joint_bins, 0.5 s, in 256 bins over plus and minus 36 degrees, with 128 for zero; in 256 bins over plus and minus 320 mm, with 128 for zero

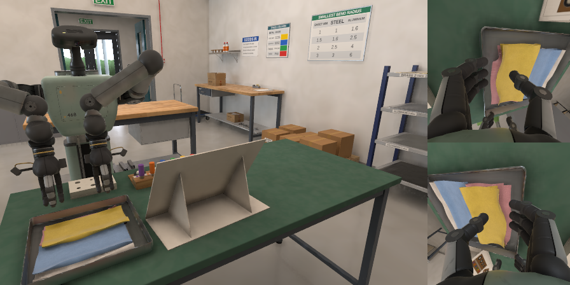R joints 115 33 -119 116 -63 -6 -12, 548 -152 97, 31 2 -95, -95 -3 -31, 38, tips 0 -28 145, 23 27 147, 0 27 147, -23 27 147. L joints 118 8 -121 109 -60 0 10, 527 16 93, 32 1 -95, 95 2 32, 38, tips 0 29 145, 23 -27 147, 0 -27 147, -23 -27 147. Torso joints 685. Base. Camera 1482 -54 537, -84 46 -30, 48 88 0

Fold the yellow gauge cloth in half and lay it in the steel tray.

146 134 133 146 119 141 139 98 128 125 128 128 130 128 128 130 128 128 130 128 142 135 140 141 120 140 135 98 128 131 128 128 126 128 128 126 128 128 125 128 128 128 128 128
